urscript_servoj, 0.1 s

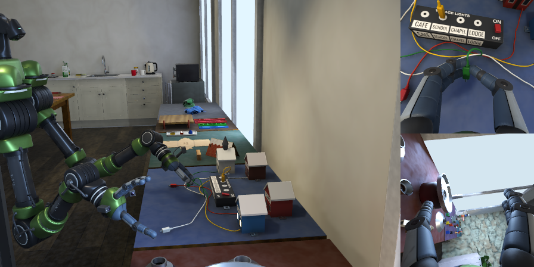R joints 45 0 137 0 -81 0, 456 -595 222, 70 -70 12, -8 8 99, 126, tips 0 -75 146, 12 74 147, -12 74 147. L joints -25 28 94 29 -74 97, 688 -89 83, 65 -9 -75, -13 -99 1, 6, tips 0 11 144, 12 -10 146, -12 -13 147. Torso joints 434. Camera 369 -1472 622, 25 94 -23, 96 -26 -2
servoj([0.7866, 0.0009, 2.3966, 0.0036, -1.4054, 0.0002]) # right
rq_move(0) # right
set_thumb([0.000, -0.075, 0.146]) # right
set_index([0.012, 0.074, 0.147]) # right
set_middle([-0.012, 0.074, 0.147]) # right
servoj([-0.4347, 0.4830, 1.6479, 0.5090, -1.2954, 1.6861]) # left
rq_move(244) # left
set_thumb([0.000, 0.011, 0.144]) # left
set_index([0.012, -0.010, 0.146]) # left
set_middle([-0.012, -0.013, 0.147]) # left
set_torso([0.434])

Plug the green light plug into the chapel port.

servoj([-0.4035, 0.4350, 1.6292, 0.5476, -1.0879, 1.4689]) # left
rq_move(255) # left
set_thumb([0.000, -0.009, 0.133]) # left
set_index([0.012, 0.008, 0.138]) # left
set_middle([-0.012, 0.006, 0.139]) # left
